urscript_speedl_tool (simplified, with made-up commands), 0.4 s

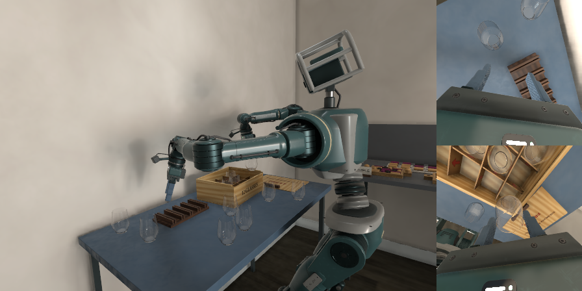R 171 267 1353, 16 99 2, -15 0 99, 58. L -215 332 935, -30 95 -6, -21 -1 98, 76. Base. Camera 1281, -1 15 99, 100 4 0

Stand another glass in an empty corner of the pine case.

right: speedl(in_tool([0.002, 0.001, 0.008, 0.01, -0.01, -0.01]), a=5)
right: rq_move(135)
left: speedl(in_tool([0.126, -0.133, 0.084, -0.02, 0.08, 0.11]), a=5)
left: rq_move(79)
set_base([0.000, 0.000, 0.000])
